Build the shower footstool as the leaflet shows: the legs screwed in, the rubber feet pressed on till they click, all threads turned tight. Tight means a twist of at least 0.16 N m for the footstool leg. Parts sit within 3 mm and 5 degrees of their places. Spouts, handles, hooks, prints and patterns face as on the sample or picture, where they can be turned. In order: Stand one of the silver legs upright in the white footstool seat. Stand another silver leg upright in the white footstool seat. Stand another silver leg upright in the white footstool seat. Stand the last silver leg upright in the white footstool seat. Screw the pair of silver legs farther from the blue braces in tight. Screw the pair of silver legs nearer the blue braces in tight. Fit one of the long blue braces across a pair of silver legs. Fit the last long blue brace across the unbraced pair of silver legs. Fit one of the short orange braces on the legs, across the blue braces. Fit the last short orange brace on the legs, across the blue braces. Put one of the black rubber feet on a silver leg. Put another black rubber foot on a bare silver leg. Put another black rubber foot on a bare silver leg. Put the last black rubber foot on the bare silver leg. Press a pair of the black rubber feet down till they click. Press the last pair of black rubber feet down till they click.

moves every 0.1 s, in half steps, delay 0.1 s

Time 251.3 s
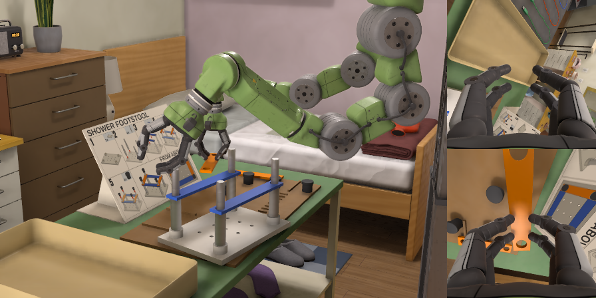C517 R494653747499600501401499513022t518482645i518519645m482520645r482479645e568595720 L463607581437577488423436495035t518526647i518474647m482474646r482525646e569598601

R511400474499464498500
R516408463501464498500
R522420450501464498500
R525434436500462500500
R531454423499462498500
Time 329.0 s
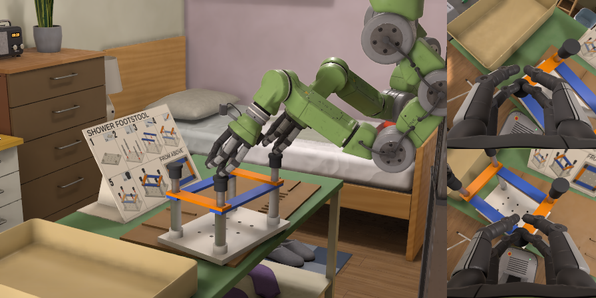C517 R536623667437577499498500600003t518490647i518510646m482509646r482490646e632604710 L498623619438578487480500598005t518510646i518490646m482490646r482510646e603606603

R502538501m500501501r500500501 L501530498
R502544501 L501538498m500500501
R502550501 L500542500
R500552500 L500544500
R500554500r500499502 L500546500m500501502r500500502
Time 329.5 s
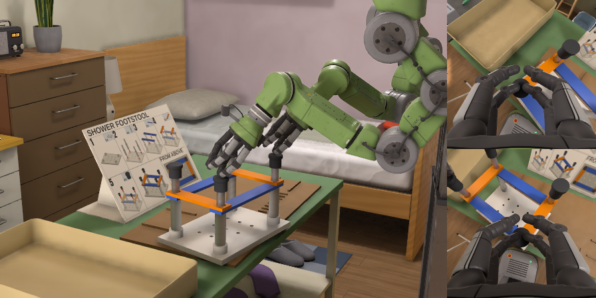C517 R536623667435576499498500600003t518490647i518510646m482511645r482491645e633605710 L499623619436576488480499598005t518510646i518490646m482489645r482510646e604606602

R492504500500500500500t500499500i500501501m500500503 L492504500500500500500
Ri500501500r500498503 Lr500501502
Rr500497502
hold
R498506499
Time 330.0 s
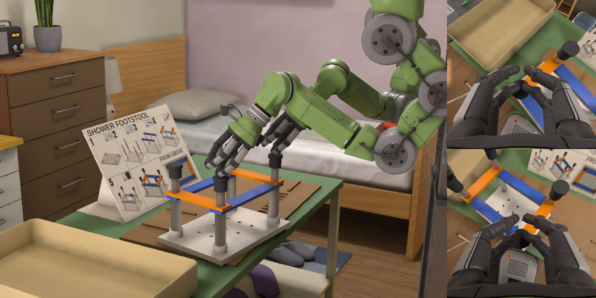C517 R535623667435576499498500600005t518489647i518510646m482509647r482491647e633605710 L498623619436576488480499598005t518510646i518490646m482491647r482509647e604606602

Ri500499500 Lm500499501
R498500501501500498500 L498500499501500498500m500498501r500502501
R498492501499500496500 L498492501r500503501
R487480511499500496500t500501500e488502484 L489478510499502496500
R475470522501500496500m500500499r500500499e480504476 L478464519499506496500r500500499
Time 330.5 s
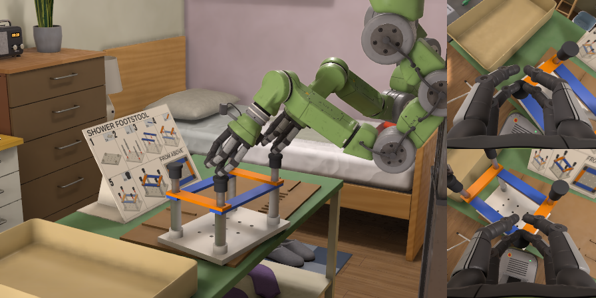C517 R535622667436577499498500600004t518489647i518510646m482510648r482489648e632605709 L498622619437577488480499598005t518510646i518490646m482490647r482511648e603606602

R457474536r500501499 L460468533499510498500m500500499
R440484548 L442480549501514498500
R429496558 L429494558501516498500
R426502561500500500500r500501500 L422502560500516500500
R429508558 L424508560502516501500
